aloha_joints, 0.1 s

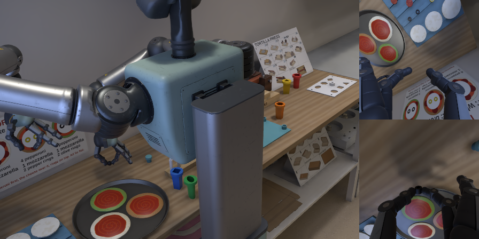R joints 89 -1 -112 80 -67 1 -66, 499 60 87, 2 1 -100, -52 -85 -2, 10, tips 0 -16 145, 23 83 142, 0 12 146, -23 83 143. L joints 132 57 -127 113 -81 19 10, 477 351 310, 1 0 -100, 64 76 0, 30, tips 0 24 145, 23 -101 131, 0 -23 146, -23 -102 129. Torso joints 869. Base. Camera -709 655 949, 69 -56 -47, -66 -75 -8
[2.302, 1.003, -2.223, 1.967, -1.413, 0.329, 0.166, 0.23, 0.000, 0.024, 0.145, 0.023, -0.101, 0.131, 0.000, -0.023, 0.146, -0.023, -0.102, 0.129, 1.546, -0.025, -1.954, 1.399, -1.174, 0.015, -1.153, 0.08, 0.000, -0.016, 0.145, 0.023, 0.083, 0.142, 0.000, 0.012, 0.146, -0.023, 0.083, 0.143, 0.869, 0.000, 0.000, 0.000]

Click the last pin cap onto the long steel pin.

[2.302, 1.003, -2.223, 1.967, -1.413, 0.328, 0.166, 0.24, 0.000, 0.025, 0.145, 0.023, -0.103, 0.129, 0.000, -0.023, 0.147, -0.023, -0.103, 0.129, 1.535, 0.017, -1.896, 1.432, -1.228, -0.028, -0.894, 0.00, 0.000, -0.007, 0.142, 0.023, 0.079, 0.144, 0.000, 0.000, 0.141, -0.023, 0.080, 0.144, 0.869, 0.000, 0.000, 0.000]
